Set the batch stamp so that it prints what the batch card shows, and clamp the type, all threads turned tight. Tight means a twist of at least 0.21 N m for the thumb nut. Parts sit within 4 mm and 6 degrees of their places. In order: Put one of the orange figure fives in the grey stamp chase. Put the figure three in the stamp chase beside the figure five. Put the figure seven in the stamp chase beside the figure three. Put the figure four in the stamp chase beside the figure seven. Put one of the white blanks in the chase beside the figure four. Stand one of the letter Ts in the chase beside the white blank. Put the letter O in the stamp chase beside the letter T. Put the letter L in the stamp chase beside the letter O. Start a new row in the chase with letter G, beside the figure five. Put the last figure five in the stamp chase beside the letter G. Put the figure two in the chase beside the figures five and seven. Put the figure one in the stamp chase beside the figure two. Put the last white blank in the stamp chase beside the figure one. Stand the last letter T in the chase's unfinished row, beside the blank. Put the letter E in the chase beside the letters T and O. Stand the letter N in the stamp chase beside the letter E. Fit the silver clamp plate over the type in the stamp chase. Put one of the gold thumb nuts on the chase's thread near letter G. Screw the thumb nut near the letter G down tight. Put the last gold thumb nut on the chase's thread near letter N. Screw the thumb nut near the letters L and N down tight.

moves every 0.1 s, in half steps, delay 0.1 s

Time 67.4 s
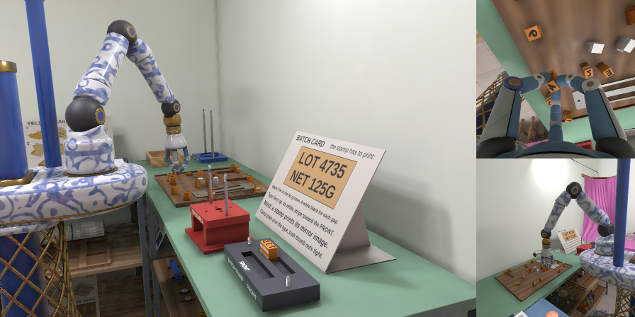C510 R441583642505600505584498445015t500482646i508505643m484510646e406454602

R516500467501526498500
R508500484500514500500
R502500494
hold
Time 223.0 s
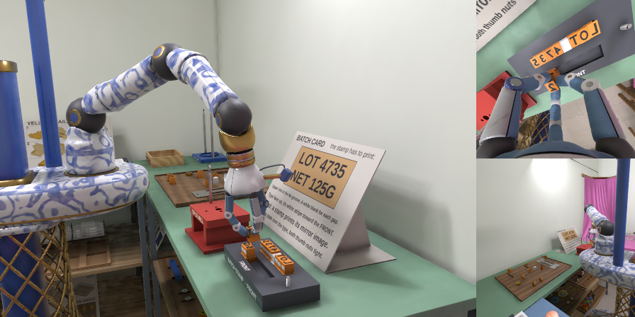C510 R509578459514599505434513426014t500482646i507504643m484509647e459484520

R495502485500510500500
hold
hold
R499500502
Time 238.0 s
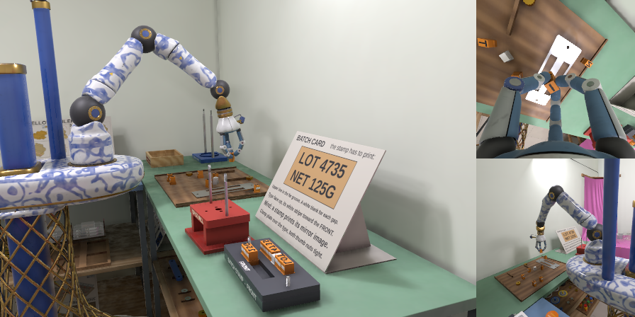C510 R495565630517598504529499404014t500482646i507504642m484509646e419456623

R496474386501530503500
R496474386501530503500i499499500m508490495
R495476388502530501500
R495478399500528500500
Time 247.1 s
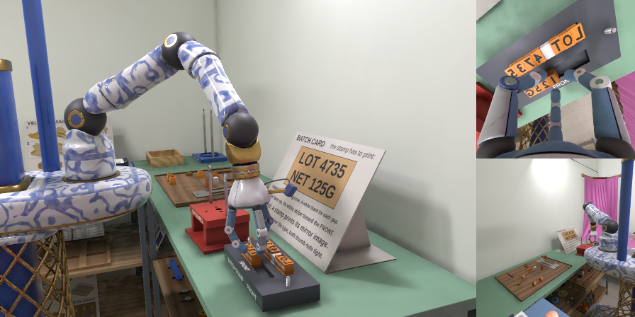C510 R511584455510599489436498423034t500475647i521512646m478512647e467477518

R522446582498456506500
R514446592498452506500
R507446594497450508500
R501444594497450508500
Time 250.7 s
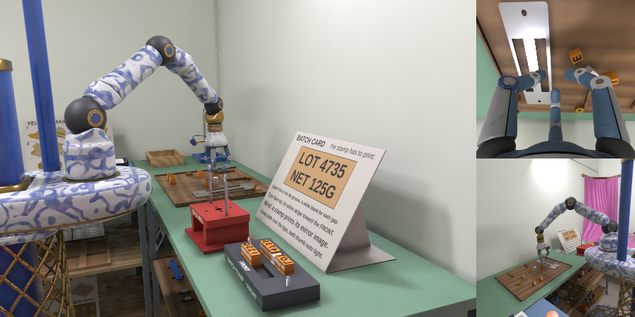C510 R478582641501600498514502599035t500474647i522512646m478512647e440473587

R479516571502458501500
R483510554502470501500
R491506533502480501500
R495502515
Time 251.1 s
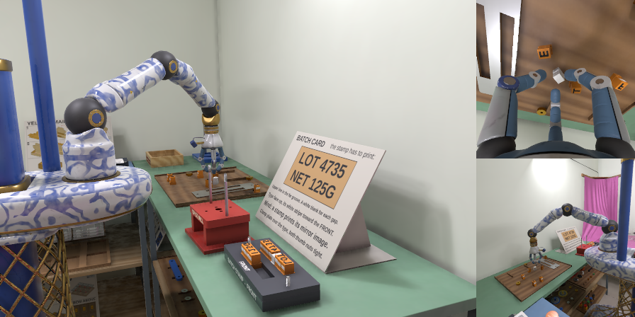C510 R473585657500600499482501598035t500474647i522512646m478512647e440483594

hold
R500500500
hold
hold
hold
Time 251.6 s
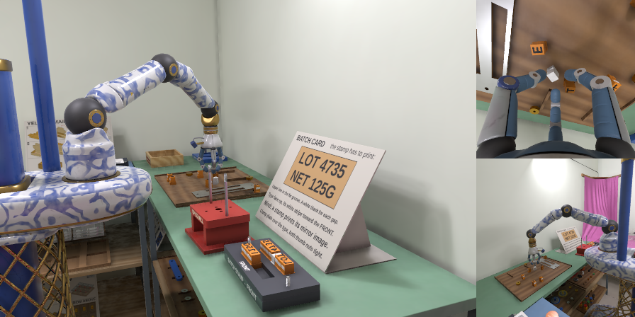C510 R473586659500600500478500598035t500474647i522512646m478512647e440485595

R502510505501498498500
R504520508
R502528507500498500500
R501528503
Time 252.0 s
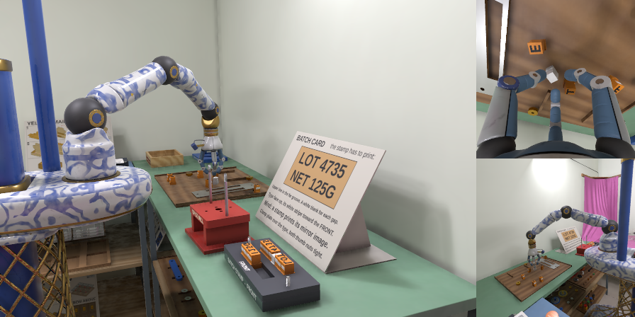C510 R473589660500600500477500597035t500474647i522512646m478512647e441488596

R500526500
R500520500
R500512500
hold
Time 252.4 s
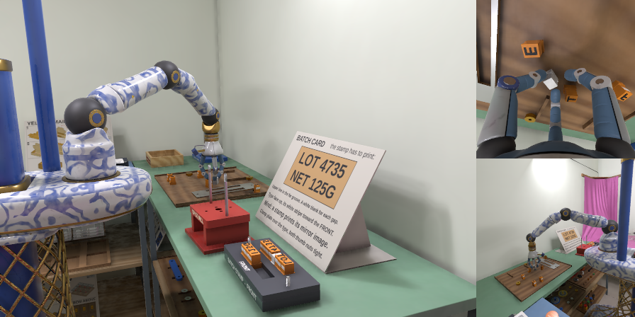C510 R473594660500600500477500597035t500474647i522512646m478512647e441491597

hold
Rt500503500i498499500m503499500
Rt500509500i493496500m508496500
Rt500512500i490495500m511494500
Rt500512500i490494500m511494500
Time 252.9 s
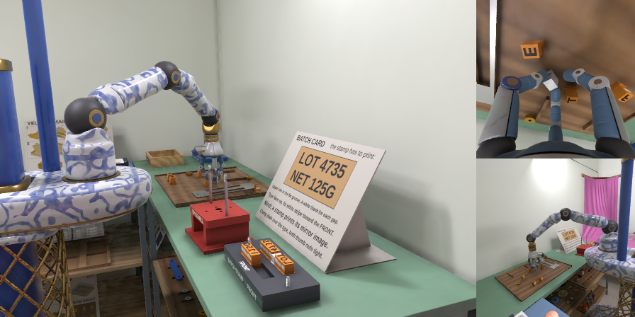C510 R473594660500600500477500597026t500480647i519510647m482510647e441491597

Rt500502499i499500499m503497498
Rt500504496i498499497m506493494
R500502500t500507494i495497495m510490491
Rt500509495i494496496m509491493
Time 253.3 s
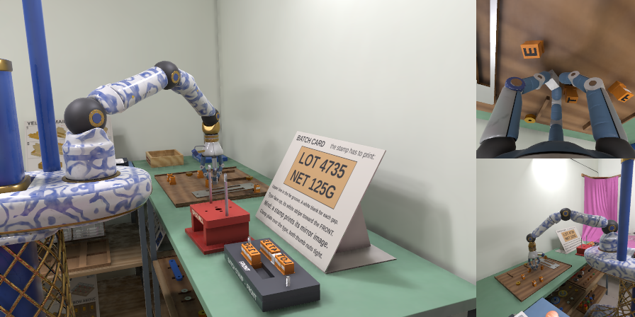C510 R473594660500600500477500597018t500482647i513507645m485511647e441491597

Rm507491495
Ri498499499
Rm505490496
hold
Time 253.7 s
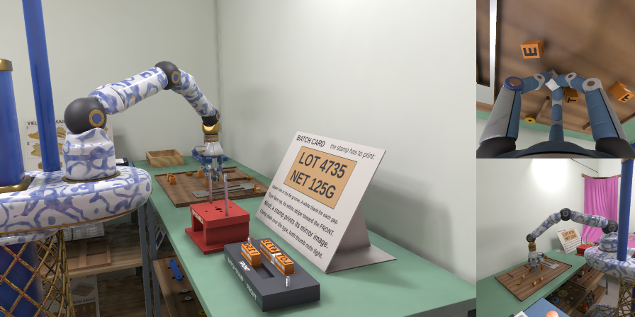C510 R473594660500600500477500597014t500482646i508505642m487511646e441491597

Rm505489496
R500496500
R500480500
R500462500
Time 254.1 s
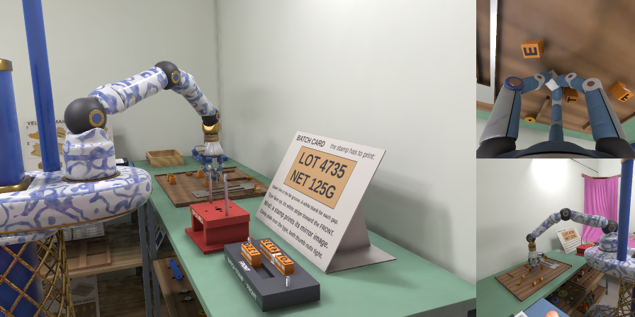C510 R473592660500600500477500597014t500482646i508505642m486511646e441490597

R501452498
R501448492500504500500m505488496
R505460472500516500500
R510474448503528499500
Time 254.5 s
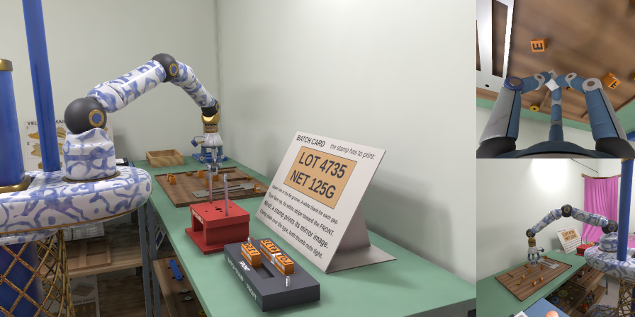C510 R474582658500600500482500598014t500482646i508504642m485510646e440482593

R514482424503542499500
R517480410500552500500
R520480405500554500500
R523482404502554501500
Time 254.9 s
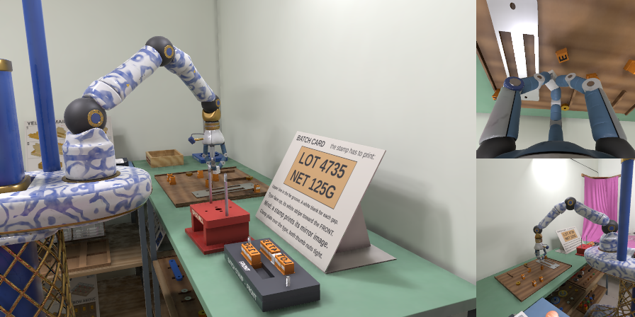C510 R477579642502600502512498599014t500482646i508504642m485510647e439472586

R521482404502556501500
R521480404500556500500
R523480404500556500500
R525482405502554501500
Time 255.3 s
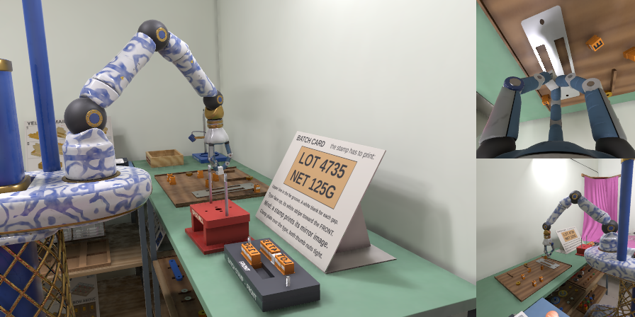C510 R482575622503600503552496585014t500482646i508504642m484510647e437461576

R527482406502554501500
R527482406502556501500
R525482405502556501500
R527482406502554501500
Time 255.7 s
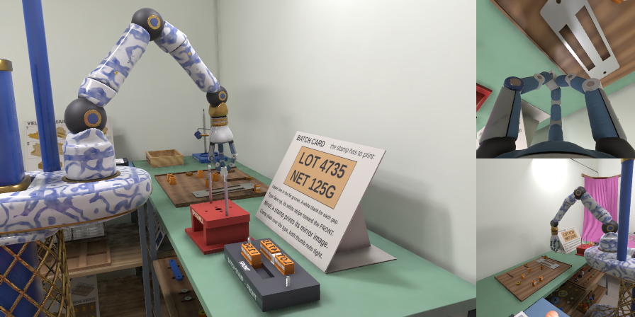C510 R487571601504600504582494557014t500482646i508504642m484510647e436454566

R529482406503554499500
R529482406504554499500
R527482406504554501500e495488473
R529482404504556501500
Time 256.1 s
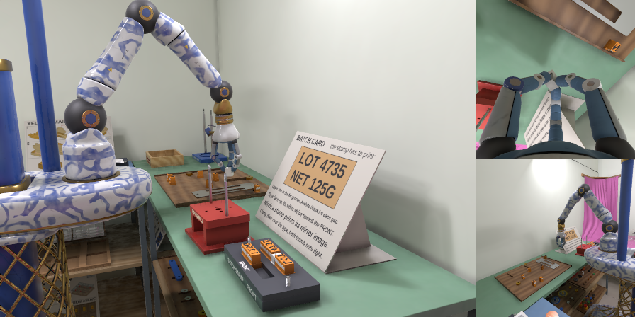C510 R494567580506600505598493519014t500482646i508504642m484510647e434449558

R530482407504556501500
R531482407504554501500
R529482406504554501500
R529480406504554501500
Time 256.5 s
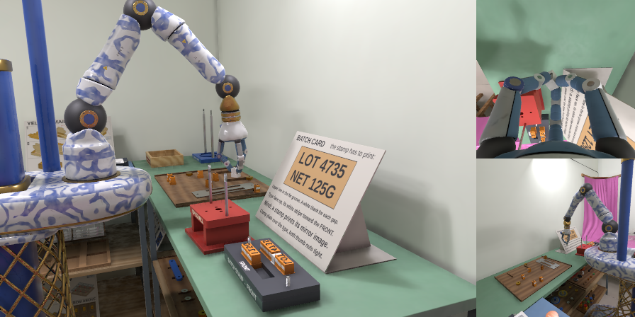C510 R500563560507600506597494477014t500482646i508504642m484510647e435447552

R529480406504554501500
R527482406504556501500
R527484406506556502500
R525482405506554502500
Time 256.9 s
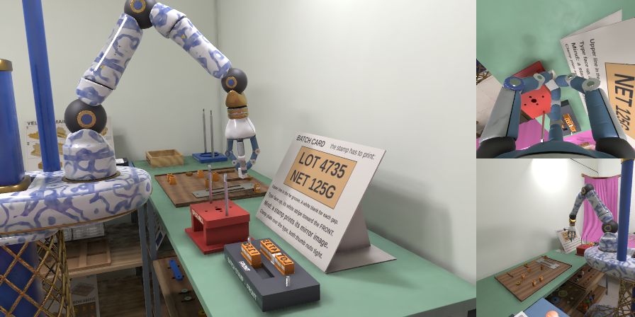C510 R507559537509599507576498435014t500482646i508504642m484510647e438447544

R525482405506554502500
R522484406506554500500
R519486405506556500500
R517488404506556502500
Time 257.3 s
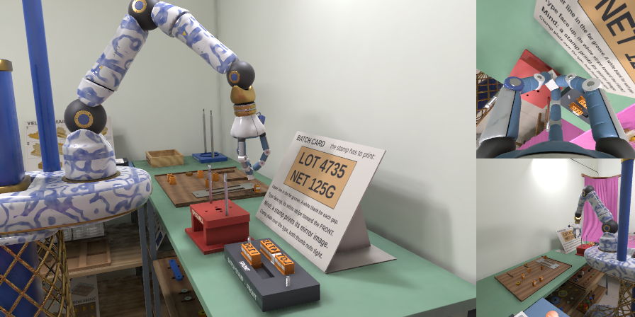C510 R512555516511599508543503410014t500482646i508504642m484510647e442450538

R515498403506554502500
R513510403506554502500
R508524403506554502500
R505536406506552502500
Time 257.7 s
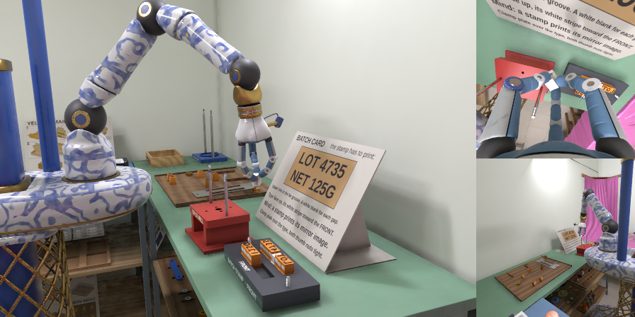C510 R515556498511599509508508401014t500482646i508504642m484510647e448454533

R501544407506552502500
R498546408508550503500
R496548408508550501500
R494548407506550500500
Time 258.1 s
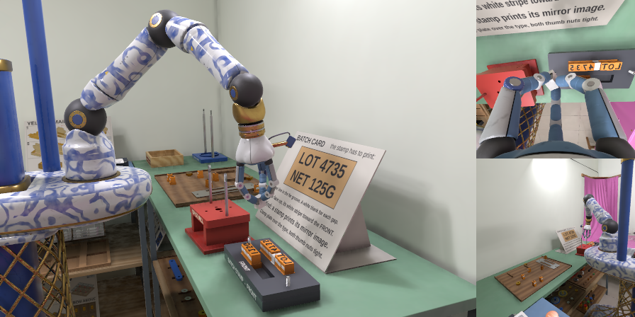C510 R515566477512599510470513406014t500482646i508504642m484510647e457463524

R492546408506550502500
R489546411506550502500
R488542419506544502500
R490534433506536502500
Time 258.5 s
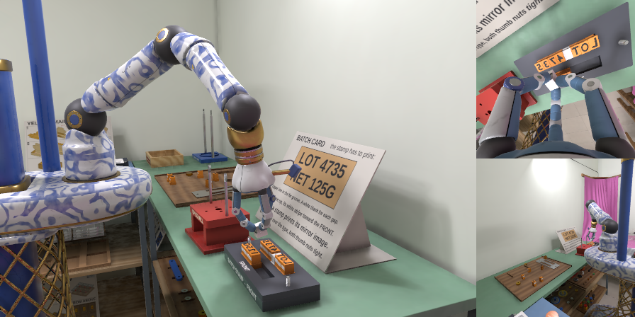C510 R513576458514598510437517424014t500482646i508504642m484510647e463474511

R493524453503526499500
R495516471501516498500
R498506487500508500500
hold
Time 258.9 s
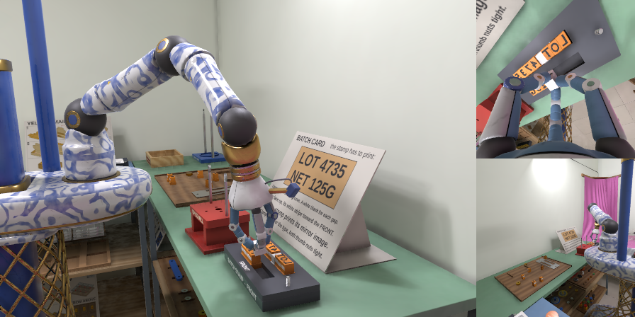C510 R512581448515598511425518437014t500482646i508504642m484510647e465482503

R500500500
hold
hold
R501498498499492504500
R503498499495486509500
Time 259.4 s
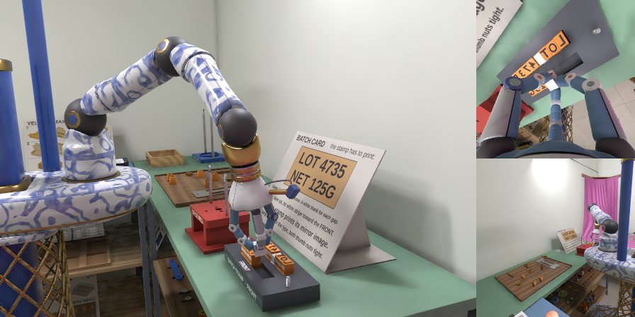C510 R512581448515598510425518436014t500482646i508504642m484510647e465482503

R503498497494482511500
R503498497494482511500
R503506499497484509500
R502514501497488508500
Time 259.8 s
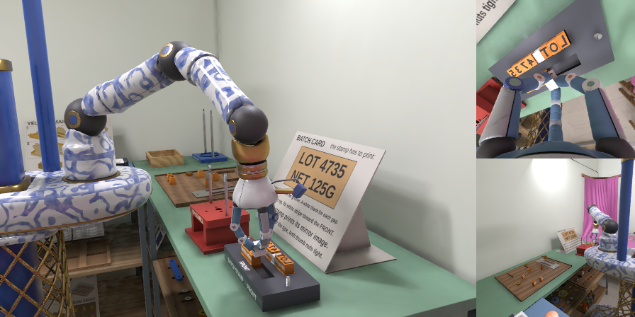C510 R512581447506600508433510426014t500482646i508504642m484510647e466484504

R502520501
R500524500t501508497m507488494
R500520500
R500514500
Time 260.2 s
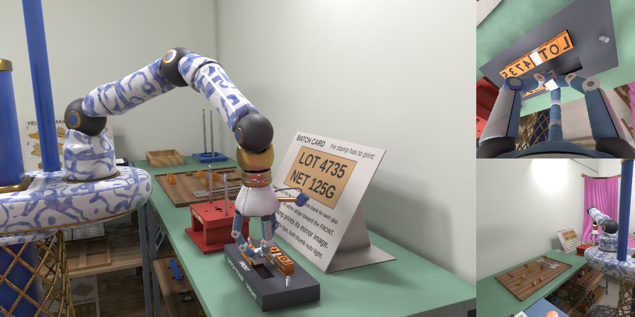C510 R512586447503600507436508424015t500482647i508504642m484509647e468489503

R497508501
R496504501
R499504502498500506500
R503506503496500511500
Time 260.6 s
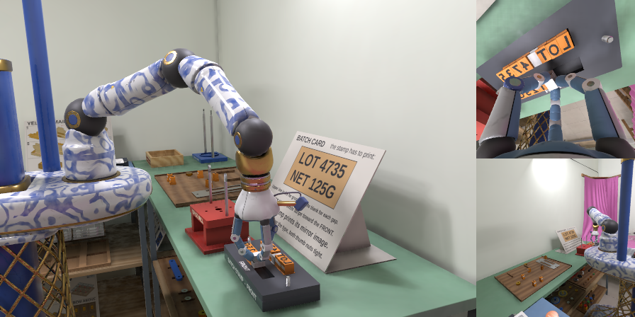C510 R512587448503600507436507424015t500481647i508504642m484509646e468489503

R503508503497500509500
R501508503
R499506502
R500504500
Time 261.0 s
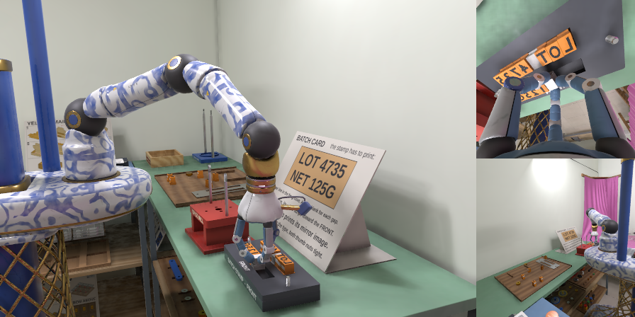C510 R512589448497600505435502424015t500481647i508504642m484509646e470492504

R500502500
hold
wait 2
Rt500504498m504495498
Rt500501500m501500500
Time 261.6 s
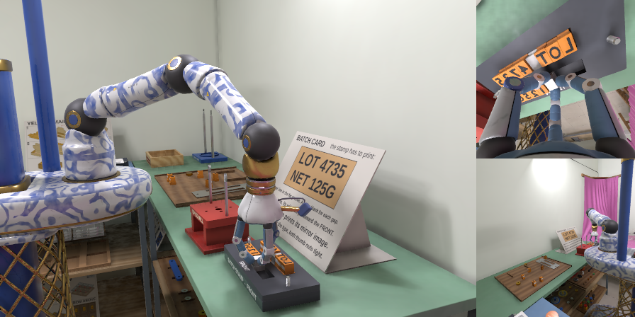C510 R512589448497600505435502424015t500481647i508504642m484509646e470492504

Rt500499500i501501500m499500500
Rt500498500i502501500m498500500
Rt500498499i503502500m498500499
Rt500497499i503502500m498501499
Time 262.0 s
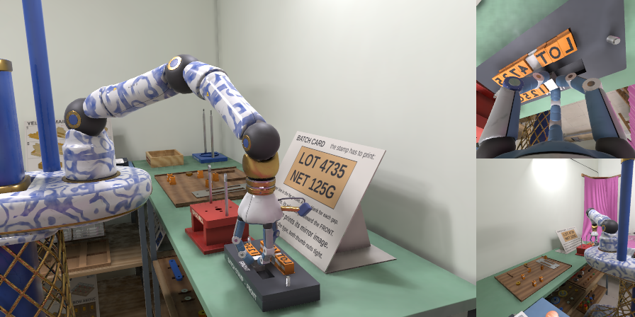C510 R512589448497600505435502424018t500480647i508505642m482510647e470492504

Rt500496500i504502501m497502500
Rt500497500
Ri505503502
Ri507504503
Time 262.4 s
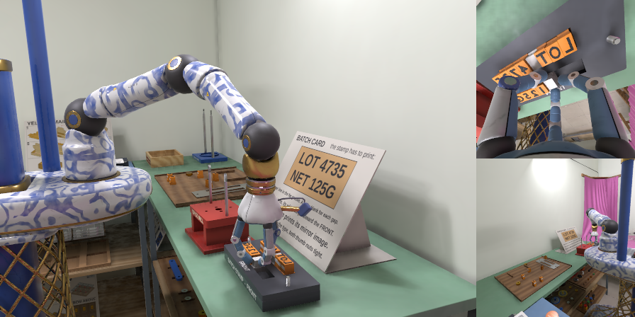C510 R512589448497600505435502424025t500476646i512507642m479511647e470492504

Ri507504503
Ri505503503
Ri503502502
Ri502501501
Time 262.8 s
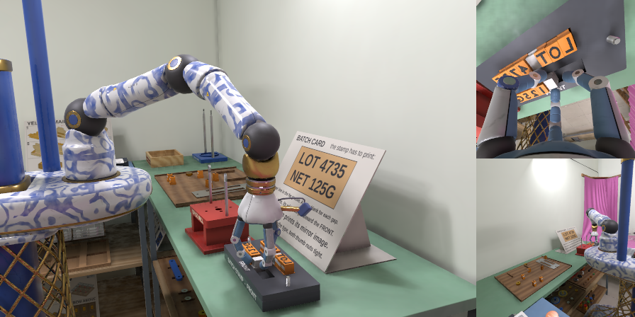C510 R512589448497600505435502424032t500475646i520511646m479512647e470492504

hold
R500490500
R500472500
R505462510500494500500t500499500i501501500m499501500e498482516
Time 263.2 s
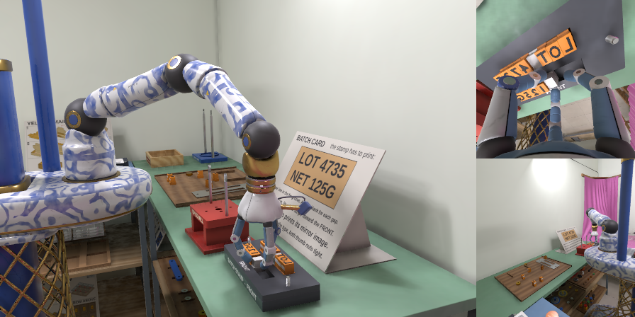C510 R512587448498600505435502424033t500475646i521512646m479512647e470491505

R512464525500486500500
R520468547501472498500
R520472571501458498500
R518470587501448498500
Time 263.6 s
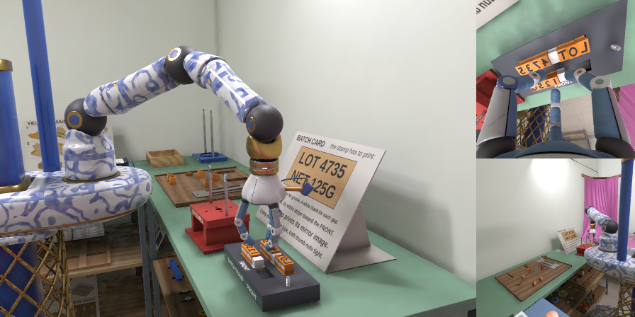C510 R515580456498600505448503415035t500474646i522513647m478513647e469487509

R513470591501444498500
R504470592503442499500
R500472591503442499500
R497474592503442499500
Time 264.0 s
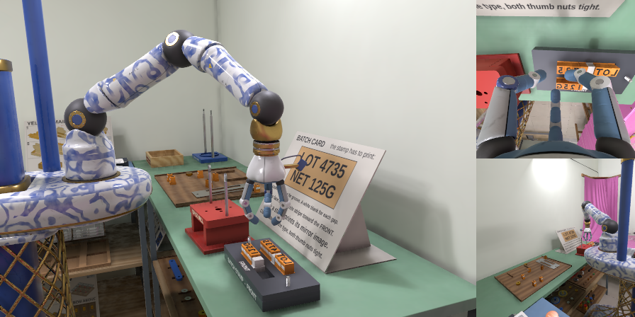C510 R517574475498600504488504401035t500474646i522513647m478513647e466476521

R495474594501442498500
R491478592501440498500
R489482592503440499500
R488488593503440499500
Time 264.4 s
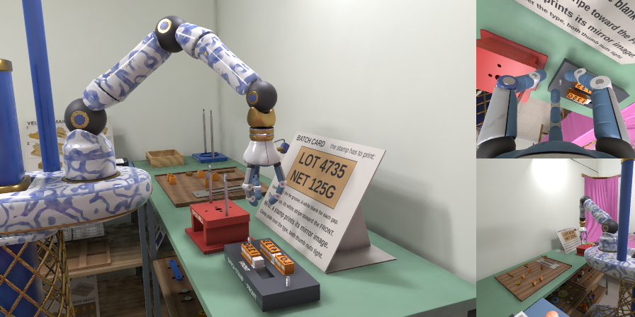C510 R515569496498600504532504405035t500474646i522513647m478513647e460465531

R487494593503440499500
R487498593501440498500
R485500592501440498500e477480536
R483502591500442500500
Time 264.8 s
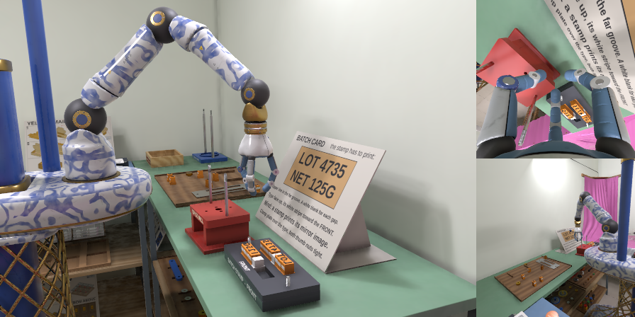C510 R512568518499600503574503433035t500474646i522513647m478513647e452457540

R482502593502440501500
R483502591503440499500
R481502591501440498500
R478506592501442498500
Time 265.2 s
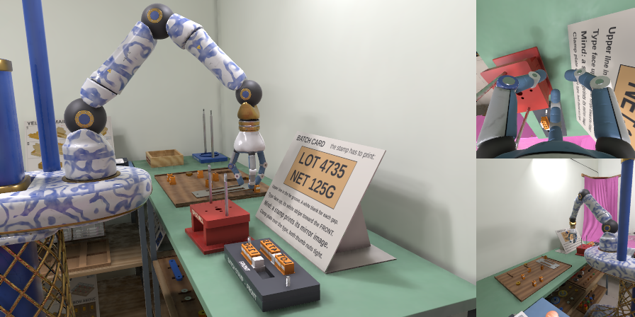C510 R508569538499600502596502473035t500474646i522513647m478513647e447454546

R478508592503442499500
R479510590503440499500
R479510590501440498500
R477510589501440498500
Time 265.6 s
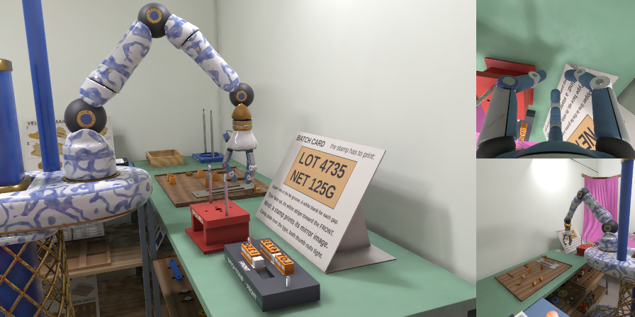C510 R504571556499600503599501512035t500474646i522513647m478513647e445453550

R476510591500440500500
R476510591500440500500
R477512589501442498500
R475512589503442499500
